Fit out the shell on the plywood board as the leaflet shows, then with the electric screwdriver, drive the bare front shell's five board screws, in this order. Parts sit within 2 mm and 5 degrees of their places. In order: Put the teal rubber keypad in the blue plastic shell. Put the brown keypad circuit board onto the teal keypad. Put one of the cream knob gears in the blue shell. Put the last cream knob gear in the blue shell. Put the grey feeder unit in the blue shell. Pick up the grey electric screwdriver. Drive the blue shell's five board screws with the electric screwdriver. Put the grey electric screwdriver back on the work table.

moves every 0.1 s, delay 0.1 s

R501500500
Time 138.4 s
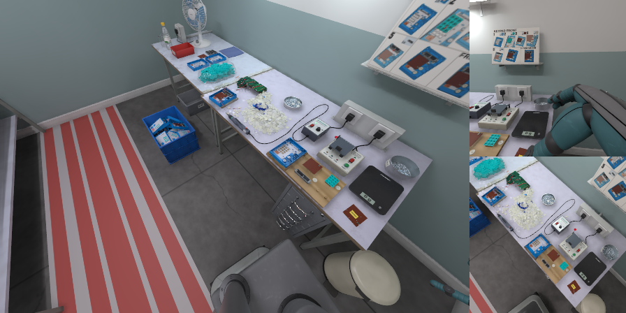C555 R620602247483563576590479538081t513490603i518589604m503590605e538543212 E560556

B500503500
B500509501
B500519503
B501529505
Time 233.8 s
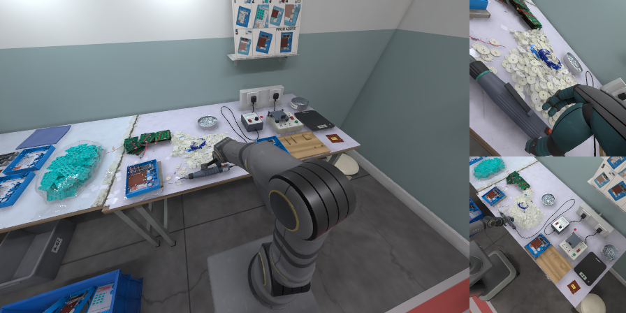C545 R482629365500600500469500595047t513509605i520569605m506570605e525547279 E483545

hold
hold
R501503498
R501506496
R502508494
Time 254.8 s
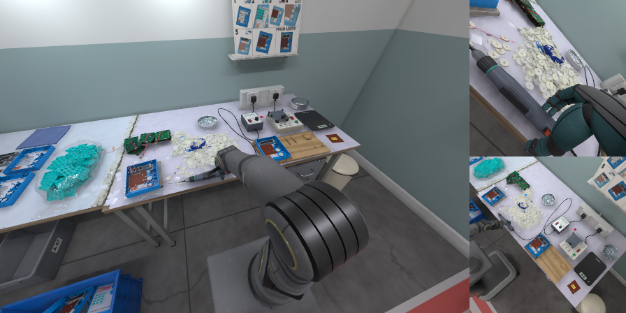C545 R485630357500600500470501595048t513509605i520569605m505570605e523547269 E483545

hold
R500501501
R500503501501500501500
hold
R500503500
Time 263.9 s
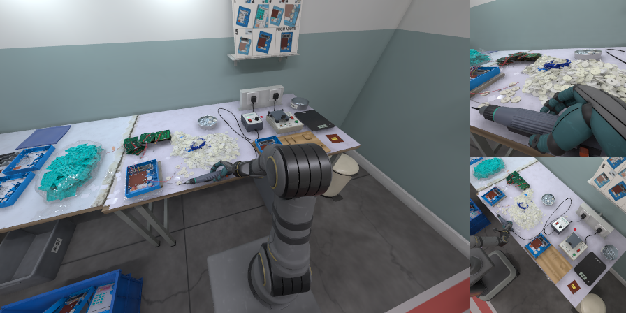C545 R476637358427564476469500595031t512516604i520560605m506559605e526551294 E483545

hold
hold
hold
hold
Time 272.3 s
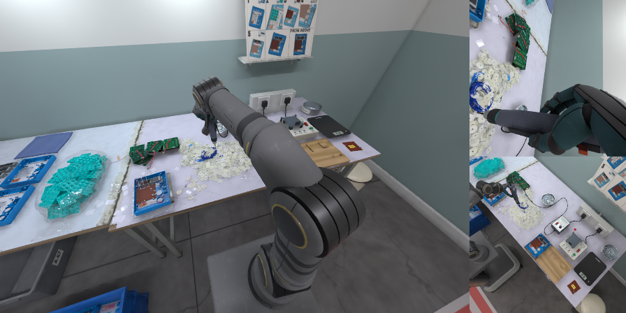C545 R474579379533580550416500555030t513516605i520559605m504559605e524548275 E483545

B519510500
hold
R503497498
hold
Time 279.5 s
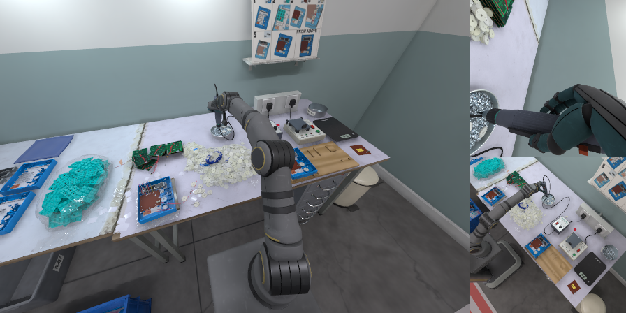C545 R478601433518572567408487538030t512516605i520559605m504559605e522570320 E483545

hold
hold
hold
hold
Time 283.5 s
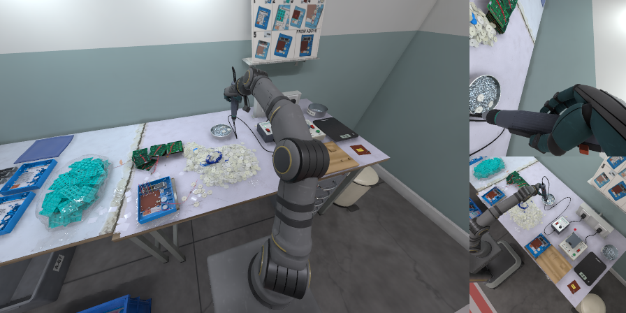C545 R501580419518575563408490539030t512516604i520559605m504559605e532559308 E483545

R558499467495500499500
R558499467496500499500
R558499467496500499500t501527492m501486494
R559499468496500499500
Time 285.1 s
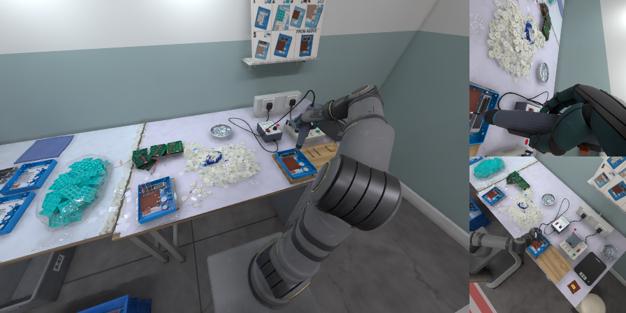C545 R569590380521584550408500539030t512516604i520559605m506559605e541551284 E483545

R500514500
hold
R500503500
Rt504528492
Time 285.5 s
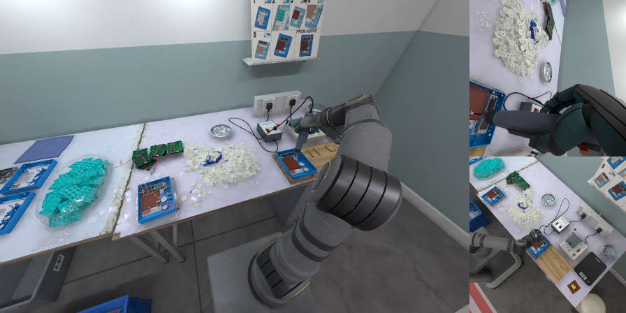C545 R569594380521584550408500539030t512516604i520559605m506559605e542551284 E483545

hold
R499499500
hold
hold
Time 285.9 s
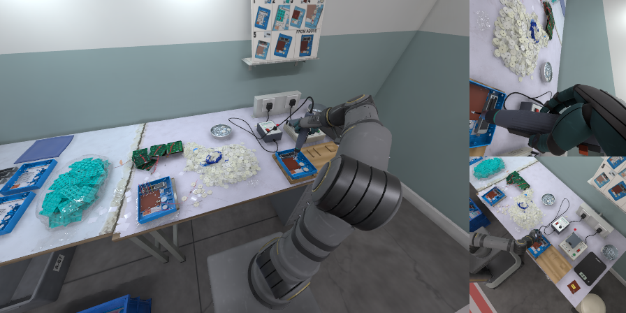C545 R569594381521584550408500539031t513516604i520559605m506559605e542551284 E483545

hold
hold
hold
hold
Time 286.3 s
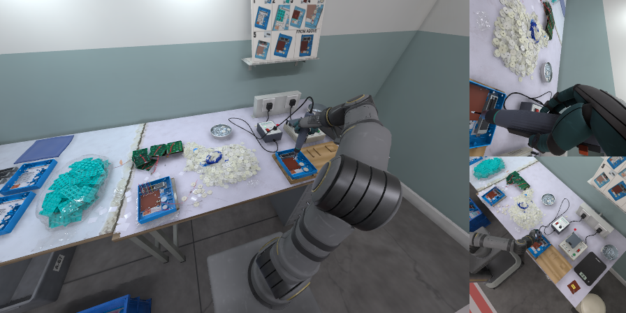C545 R569594381521584550408500539031t513516605i520559605m506559605e542551284 E483545

hold
hold
hold
hold
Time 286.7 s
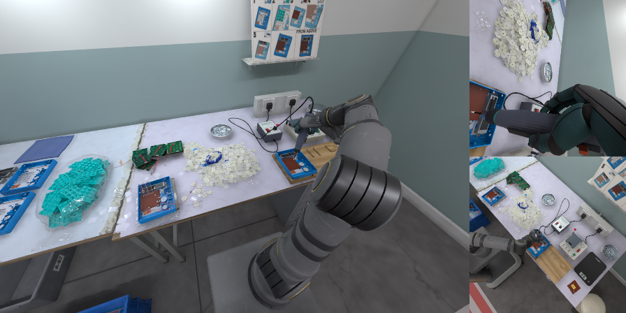C545 R569594381521584550408500539031t513516605i520559605m506559605e542551284 E483545

hold
hold
hold
hold
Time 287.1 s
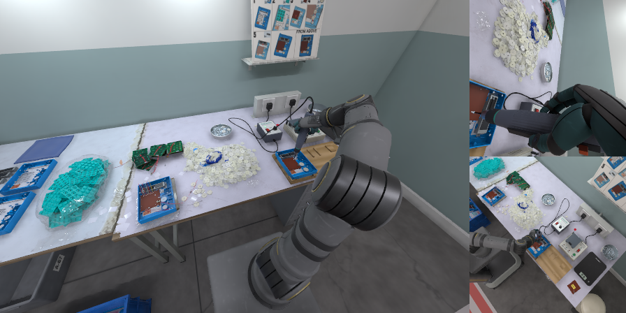C545 R569594381521584550408500539031t513516605i520559605m506559605e542551284 E483545

hold
hold
hold
hold
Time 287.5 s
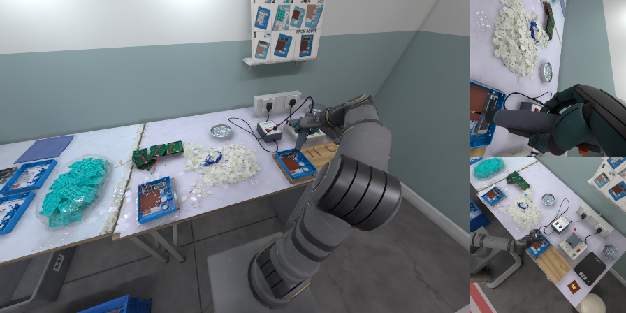C545 R569594381521584550408500539031t513516605i520559605m506559605e542551284 E483545

hold
hold
hold
hold
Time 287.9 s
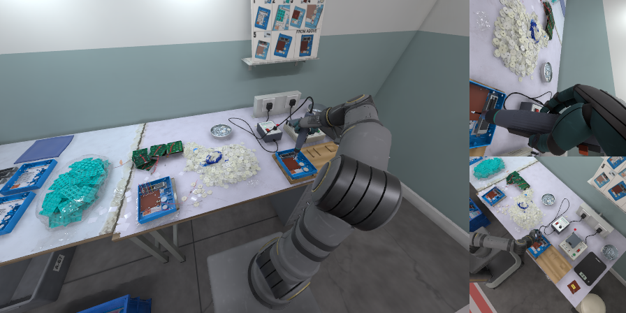C545 R569594381521584550408500539031t513516605i520559605m506559605e542551284 E483545

R500501502
R499503503
R499505505
R498504504t504528492m498486494
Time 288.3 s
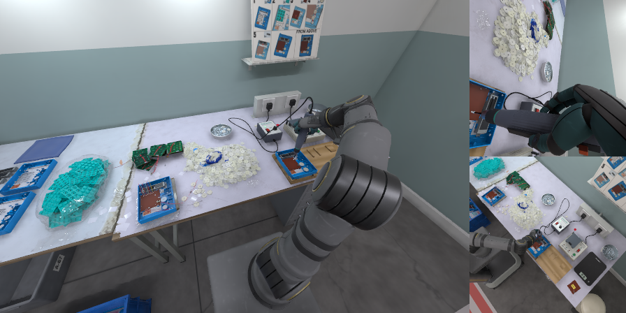C545 R569595381521584550408500539031t513516605i520559605m506559605e542551284 E483545

R499503503
hold
hold
hold
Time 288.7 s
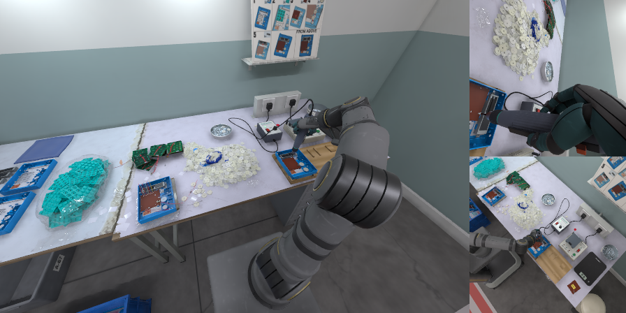C545 R568597382521584550408500539030t515516605i519559605m504558605e543551284 E483545

Rt500528491m501488495
hold
hold
hold
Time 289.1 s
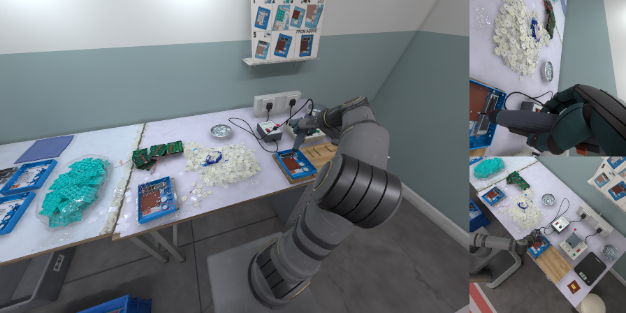C545 R568597382521584550408500539030t515516605i520559605m505558605e543551284 E483545

Rt499528491
hold
hold
hold
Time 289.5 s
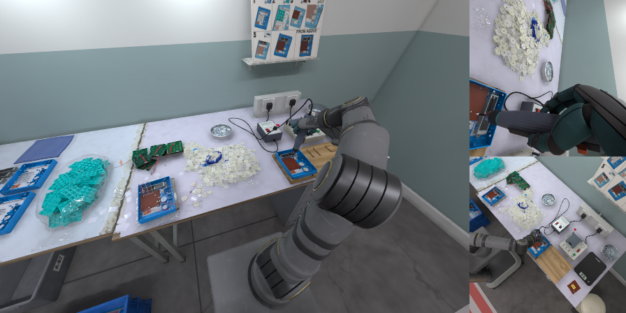C545 R568597382521584550408500539030t513516605i520559605m505558605e543551284 E483545

hold
hold
hold
hold
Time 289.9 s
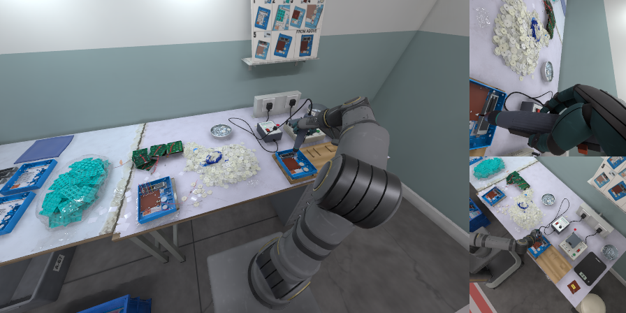C545 R568597382521584550408500539030t513516605i520559605m505558605e543551284 E483545

R500500498504500501500
R501501495508500501500
R501502493510500501500
R501502494509500500500
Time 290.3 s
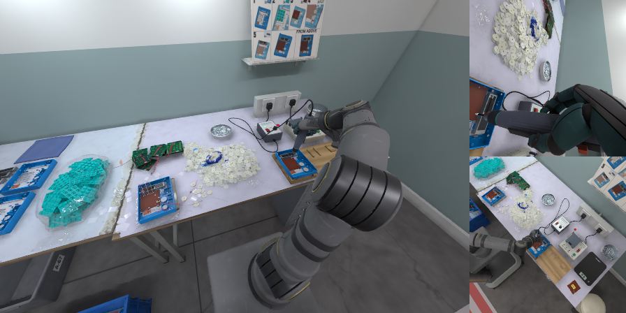C545 R569597381521581555408497539030t513516605i520559605m505558605e542551283 E483545

R501501496506500500500
hold
hold
hold
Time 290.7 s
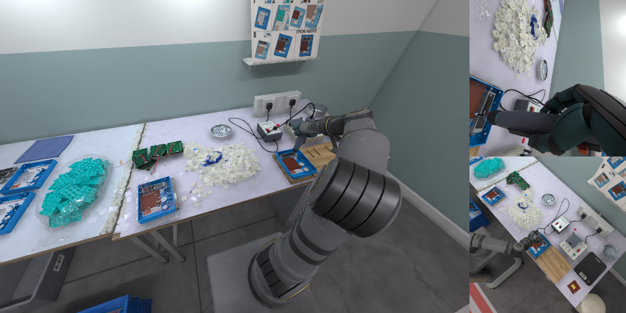C545 R569597380521577560408494539030t513516605i520559605m505558605e539550281 E483545

hold
hold
R499499500
hold
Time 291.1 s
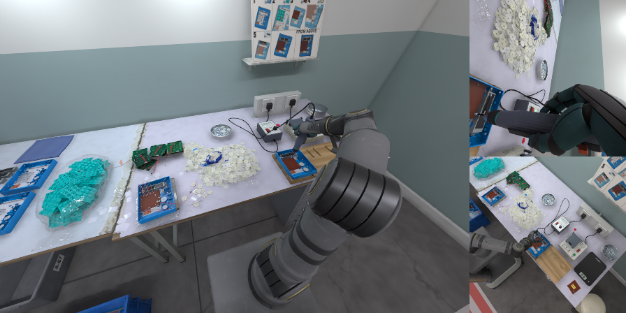C545 R569597380521577560408494539030t513516605i520559605m505558605e539550281 E483545

hold
hold
hold
Rt500528492i499486496
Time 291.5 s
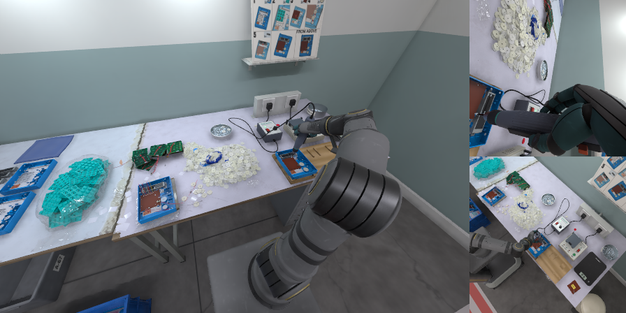C545 R569598380521577560408494539030t513516605i520559605m505558605e539550281 E483545

hold
hold
hold
hold
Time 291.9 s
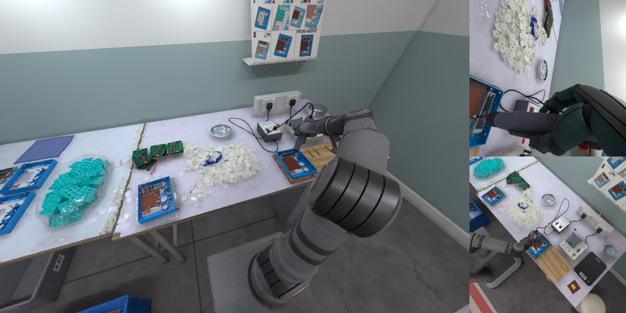C545 R569598380521577560408494539030t511516605i521558605m506559605e539550281 E483545

hold
hold
hold
Rt504528491
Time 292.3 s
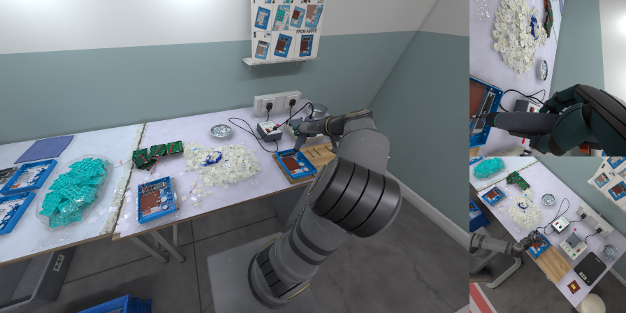C545 R569598380521577560408494539030t511516605i521558605m506559605e539550281 E483545

hold
R499499497
R499499495
R499498492
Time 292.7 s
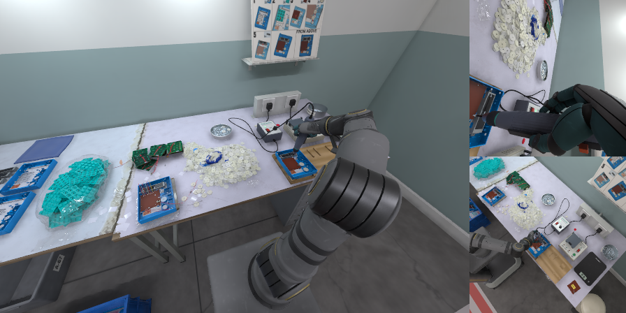C545 R569598380521577560408494539030t512516604i521558605m506559605e539550281 E483545

R500498492
R500498492
R500499492
hold
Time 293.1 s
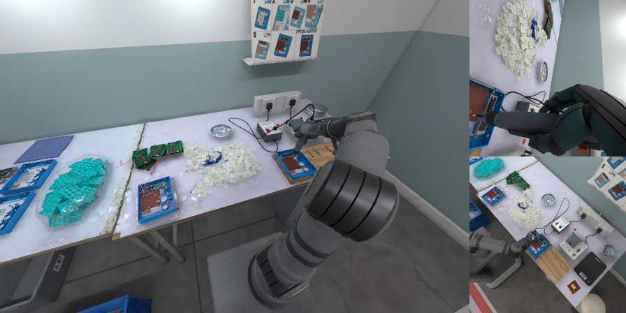C545 R569597377521577560408494539030t512516604i521558605m506559605e537549280 E483545

hold
hold
hold
hold
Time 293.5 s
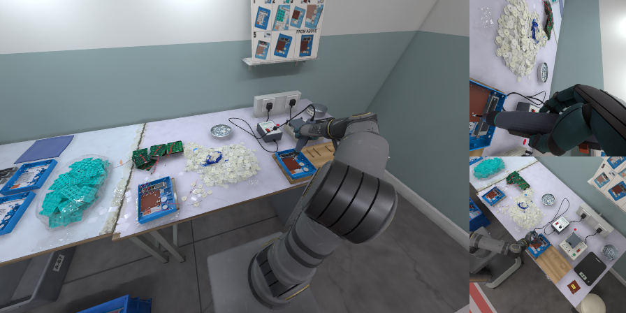C545 R569597376521577560408494539030t512516604i521558605m506559605e536549279 E483545

hold
hold
hold
hold
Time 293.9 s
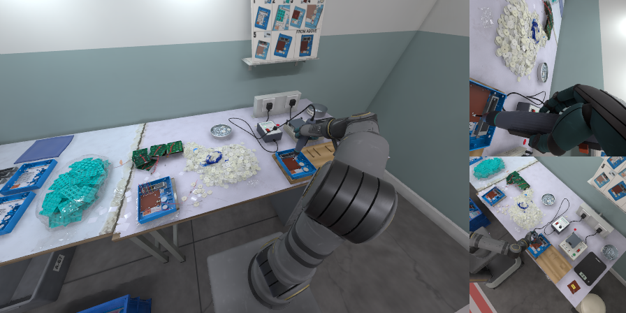C545 R569597376521577560408494539030t512516604i521558605m506559605e536549279 E483545

Rt504528492
hold
hold
hold
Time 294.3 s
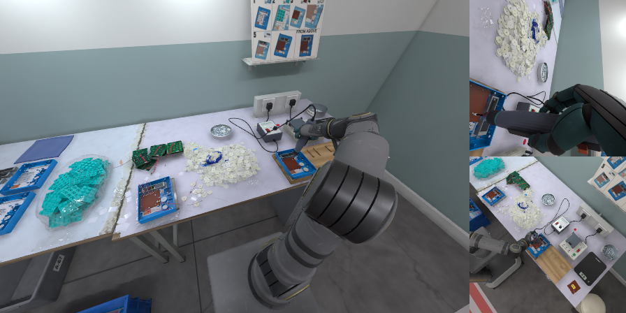C545 R569597376521577560408494539030t513515605i521558605m506558605e536549279 E483545

hold
hold
hold
hold
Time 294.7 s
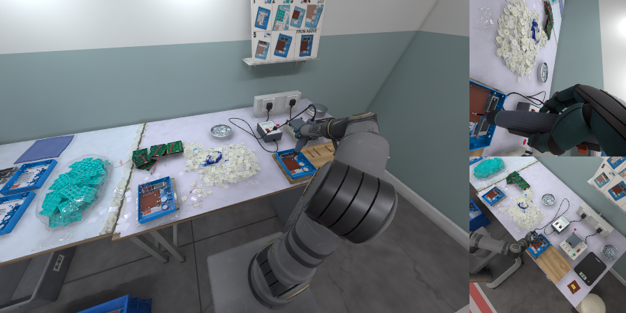C545 R569597376521577560408494539030t514516605i521558605m506558605e536549279 E483545

hold
hold
hold
hold
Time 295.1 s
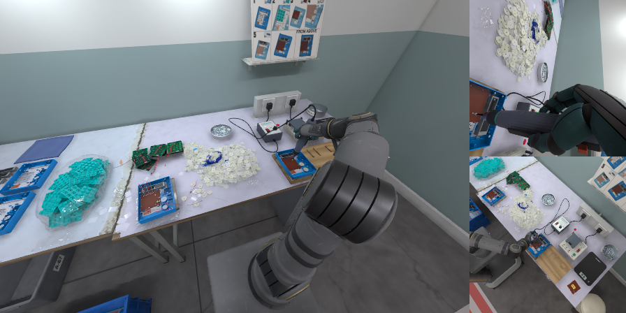C545 R569597376521577560408494539030t514516605i521558605m506558605e536549279 E483545

hold
hold
hold
hold
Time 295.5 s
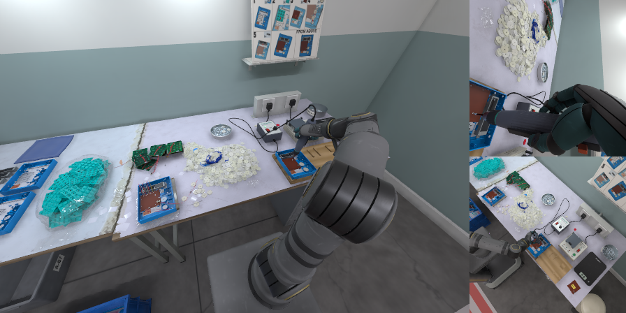C545 R569597376521577560408494539030t514516605i521558605m506558605e536549279 E483545

hold
hold
hold
hold
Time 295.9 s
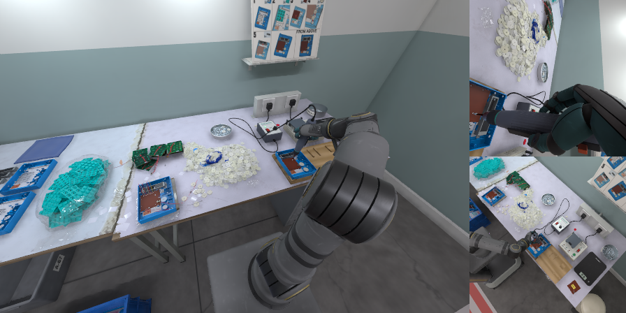C545 R569597376521577560408494539030t514516605i521558605m506558605e536549279 E483545

hold
Rm499488496
hold
hold
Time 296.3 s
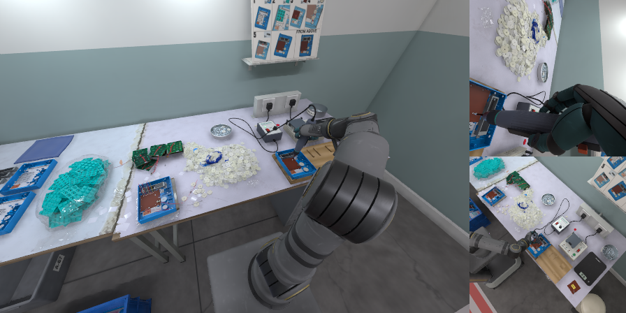C545 R569597376521577560408494539030t514516605i521558605m505558605e536549279 E483545

hold
hold
hold
hold
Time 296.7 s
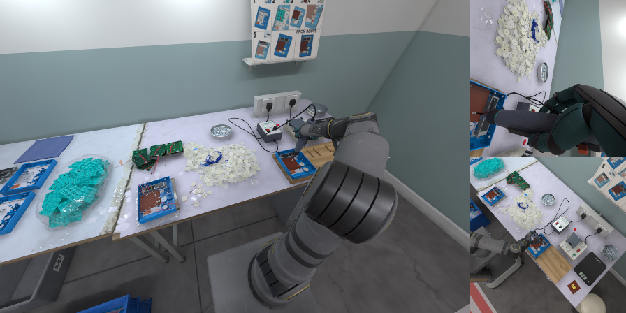C545 R569597376521577560408494539030t514516605i521558605m505558605e536549279 E483545

hold
hold
Rt501528491i497485495
hold
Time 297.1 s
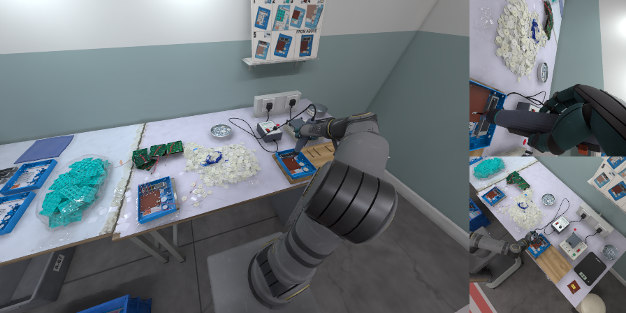C545 R569597376521577560408494539030t514516605i521558605m505558605e536549279 E483545

hold
hold
hold
hold
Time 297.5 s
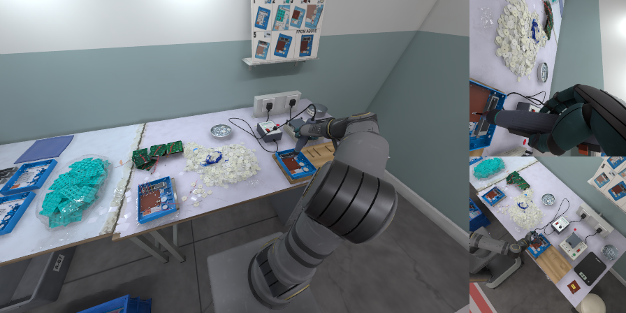C545 R569597376521577560408494539030t513516605i520558605m505559605e536549279 E483545

hold
hold
hold
hold
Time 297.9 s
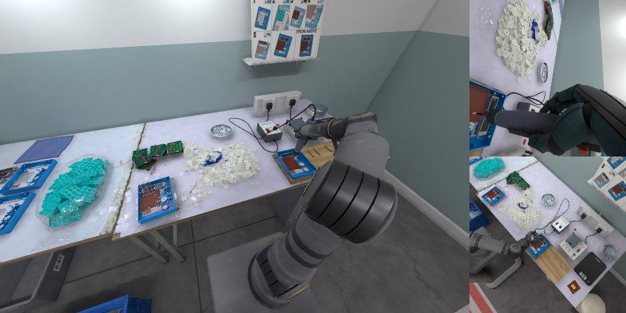C545 R569597376521577560408494539030t513516605i520558605m505559605e536549279 E483545

hold
hold
hold
hold
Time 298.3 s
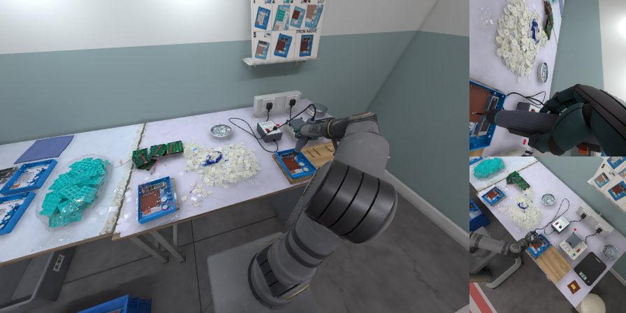C545 R569597376521577560408494539030t513516605i520558605m505559605e536549279 E483545

hold
hold
hold
hold
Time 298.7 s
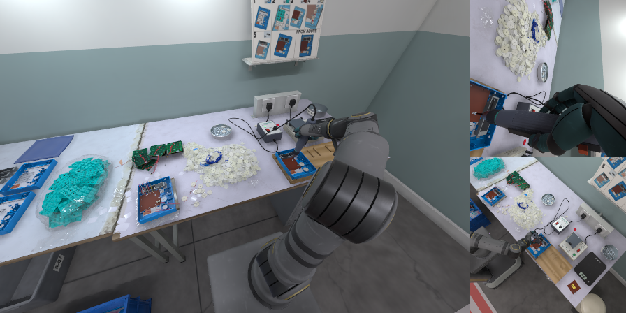C545 R569597376521577560408494539030t513516605i520558605m505559605e536549279 E483545

hold
hold
hold
hold
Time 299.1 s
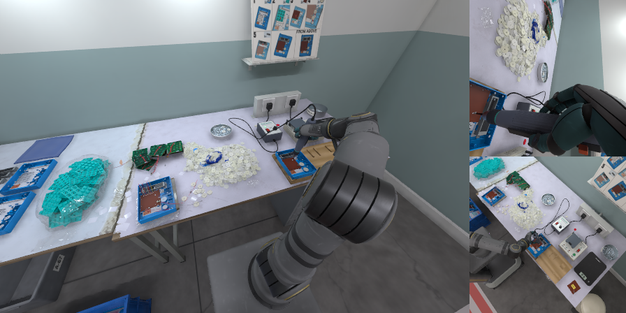C545 R569597376521577560408494539030t513516605i520558605m505559605e536549279 E483545

hold
hold
hold
hold
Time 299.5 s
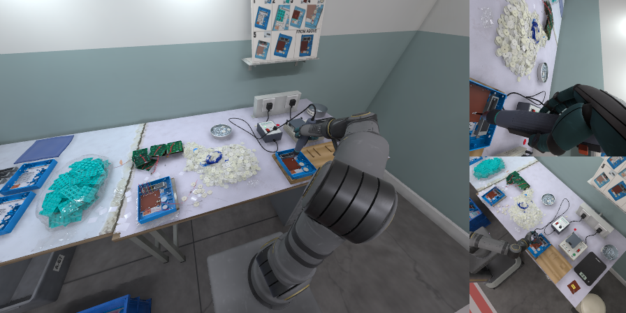C545 R569597376521577560408494539030t513516605i520558605m505559605e536549279 E483545

hold
hold
hold
Rt501528492
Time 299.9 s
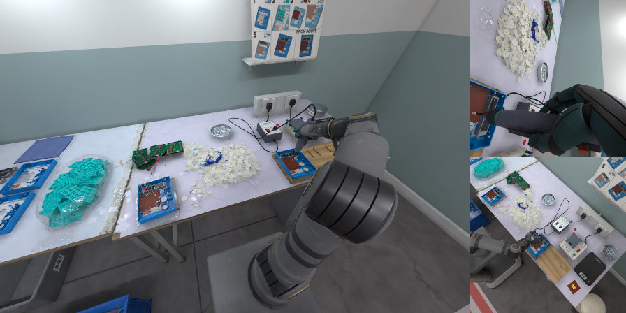C545 R569597376521577560408494539030t513516605i520558605m505559605e536549279 E483545

hold
hold
hold
hold
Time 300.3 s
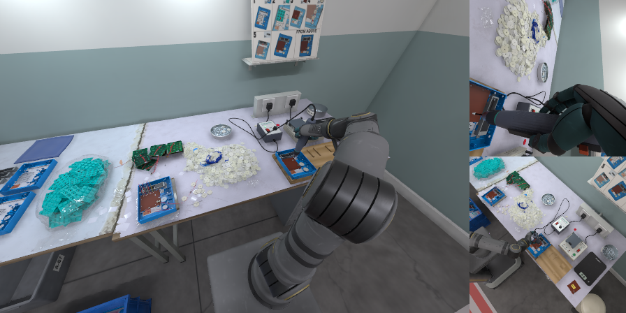C545 R569597376521577560408494539030t512516605i520558605m505559605e536549279 E483545

hold
hold
hold
hold
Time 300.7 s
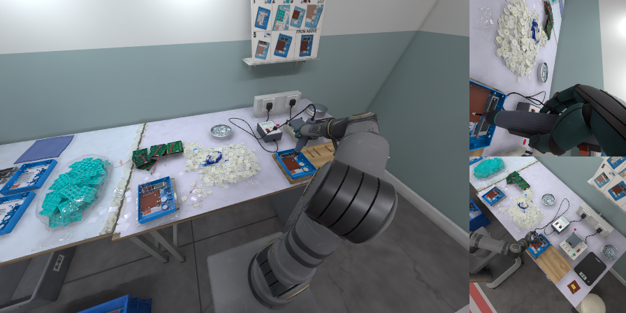C545 R569597376521577560408494539030t512516605i520558605m505559605e536549279 E483545

hold
hold
hold
hold
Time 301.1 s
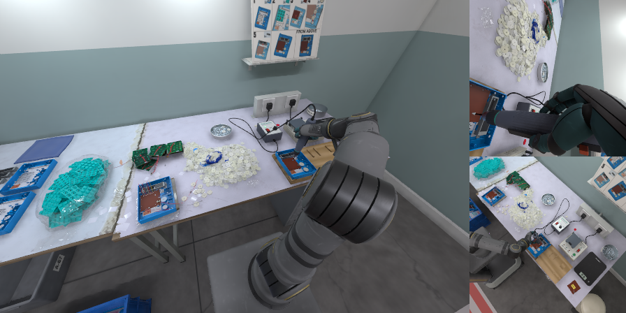C545 R569597376521577560408494539030t512516605i520558605m505559605e536549279 E483545

hold
hold
hold
hold
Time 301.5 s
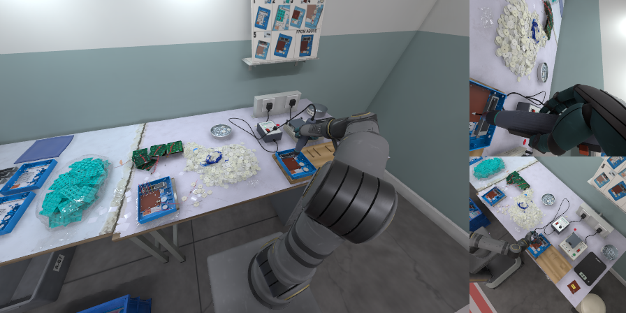C545 R569597376521577560408494539030t512516605i520558605m505559605e536549279 E483545

hold
hold
hold
hold
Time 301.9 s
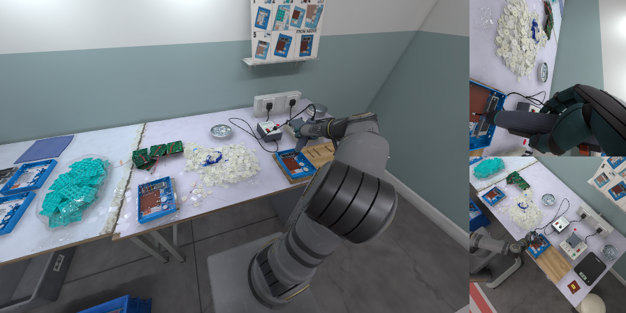C545 R569597376521577560408494539030t512516605i520558605m505559605e536549279 E483545

hold
hold
hold
hold
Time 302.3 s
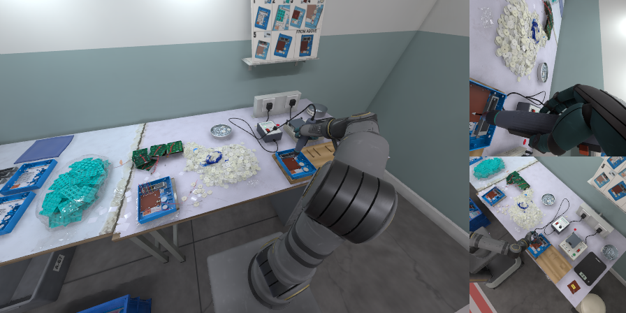C545 R569597376521577560408494539030t512516605i520558605m505559605e536549279 E483545

R500498501
R500498503499500500500
R500497505497500500500
R500497507496500500500
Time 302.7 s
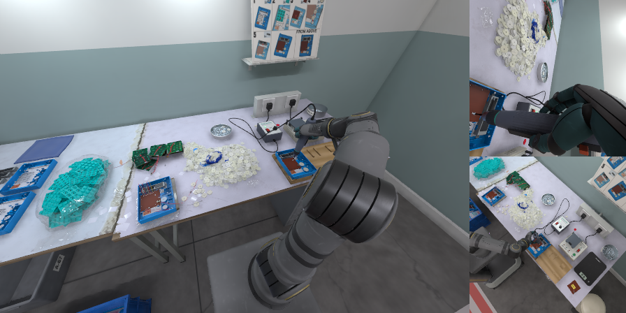C545 R569597376521578560408494539030t512516605i520558605m505559605e536549280 E483545

R500497508495500500500
R500497509495501500500t503528492
R500497509495501500500
R499497508496500500500
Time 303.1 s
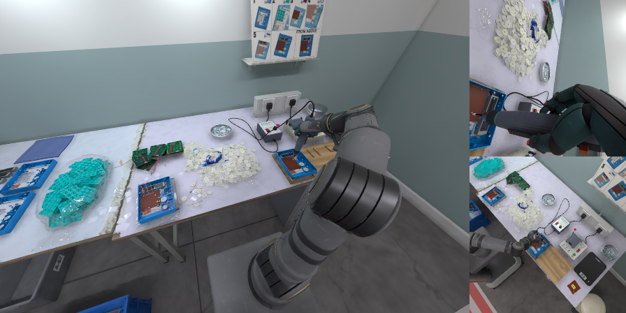C545 R569597379521581555408497540030t512516605i520558605m505559605e539550281 E483545

R499497506497500500500
R499498504498500501500
hold
hold
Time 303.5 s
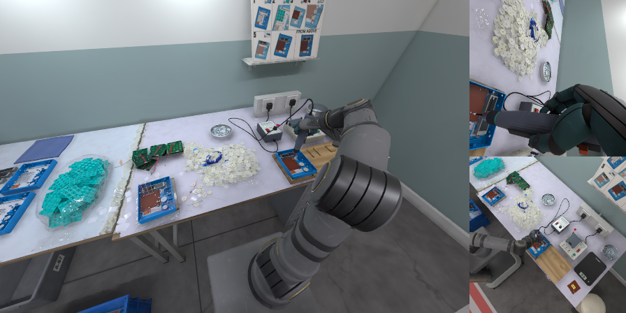C545 R569596381520583552408498540030t512516605i520558605m505559605e541550283 E483545

hold
hold
hold
hold
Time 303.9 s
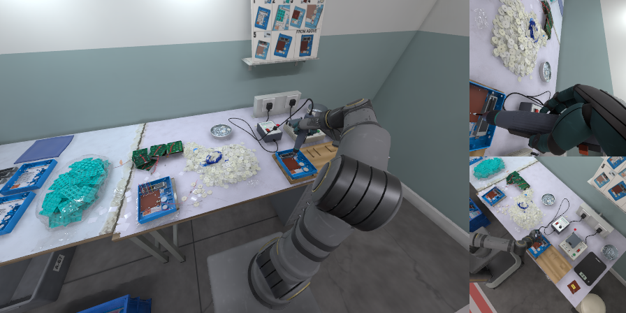C545 R569596381520583552408497540030t512516605i520558605m505559605e542551284 E483545

hold
hold
hold
hold
